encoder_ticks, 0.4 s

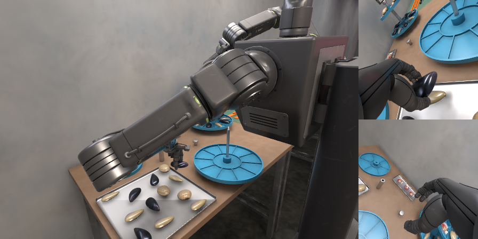R joints 141 47 -122 137 -99 63 -99, 414 -119 413, 0 0 -100, 98 17 0, 49, tips 13 9 104, 20 70 105, 5 70 105, -8 34 55, -18 33 50. L joints 42 53 -78 118 44 -44 14, 397 105 95, -1 1 -100, -56 83 1, 32, tips 13 -16 104, 20 -58 105, 5 -61 105, -8 -35 48, -18 -35 43. Torso joints 853. Base. Camera -157 557 566, 71 -61 -35, -66 -75 -5
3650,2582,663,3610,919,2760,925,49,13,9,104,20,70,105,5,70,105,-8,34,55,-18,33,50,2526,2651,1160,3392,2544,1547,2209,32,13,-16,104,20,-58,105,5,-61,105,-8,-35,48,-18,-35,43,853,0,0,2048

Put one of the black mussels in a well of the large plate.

3650,2582,663,3610,918,2760,926,49,13,9,104,20,70,105,5,70,105,-8,34,55,-18,33,50,2424,2404,1194,3375,2239,1317,2504,17,14,-27,103,20,-53,104,5,-55,104,-8,-36,47,-18,-35,43,853,0,0,2048
